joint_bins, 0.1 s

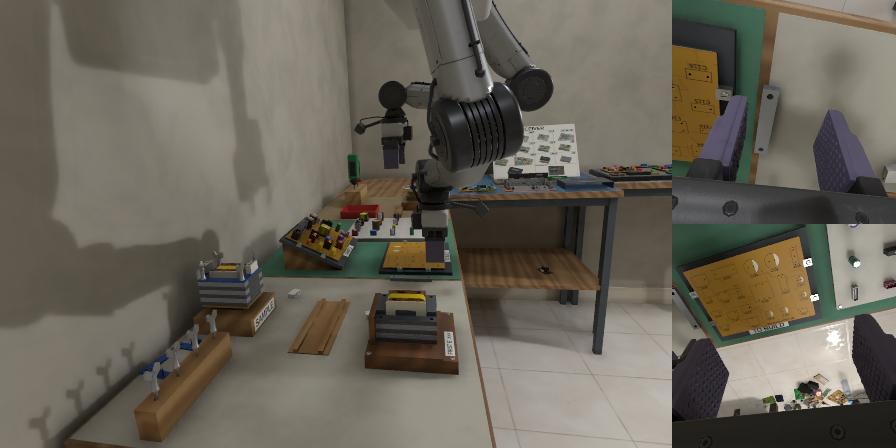R joints -42 9 1 139 7 -97 6, 143 -260 253, 0 0 -100, 1 -100 0, 94. L joints -17 9 -71 90 -13 -76 79, 19 -34 74, 0 0 -100, -8 100 0, 52. Torso joints 656. Base. Camera -59 858 379, 32 -92 -25, -95 -31 -7

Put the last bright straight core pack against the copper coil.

128 128 128 128 128 128 128 255 128 127 128 127 128 128 128 140 128 128 128 128
